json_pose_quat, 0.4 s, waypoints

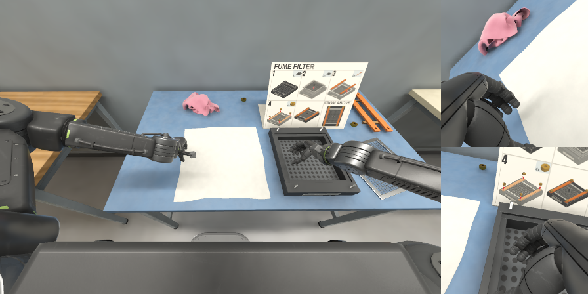R 424 -283 93, 4 47 -88, 95 -29 -11, 47, tips 12 9 105, 18 69 106, 3 69 105, -10 70 102, -23 71 92. L 457 153 59, 0 0 -100, -100 -4 0, 48, tips 12 -9 105, 18 -69 105, 3 -70 105, -10 -70 102, -24 -71 92. Base. Head 0 55. Camera 125 -1 581, 57 0 -82, 0 -100 0
{"right": {"position": [0.424, -0.283, 0.093], "rotation": [0.183, -0.788, -0.566, -0.159], "gripper": 0.047, "thumb": [0.012, 0.009, 0.105], "index": [0.018, 0.069, 0.106], "middle": [0.003, 0.069, 0.105], "ring": [-0.010, 0.070, 0.102], "little": [-0.023, 0.071, 0.092]}, "left": {"position": [0.457, 0.153, 0.059], "rotation": [0.000, 0.720, -0.694, 0.000], "gripper": 0.048, "thumb": [0.012, -0.009, 0.105], "index": [0.018, -0.069, 0.105], "middle": [0.003, -0.070, 0.105], "ring": [-0.010, -0.070, 0.102], "little": [-0.024, -0.071, 0.092]}, "base": [0.000, 0.000, 0.000], "head": [0.001, 0.960]}

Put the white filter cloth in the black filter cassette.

{"right": {"position": [0.461, -0.162, 0.117], "rotation": [0.054, -0.703, -0.709, -0.028]}, "left": {"position": [0.456, 0.154, 0.059], "index": [0.018, -0.070, 0.105], "ring": [-0.010, -0.069, 0.102], "little": [-0.023, -0.071, 0.092]}}
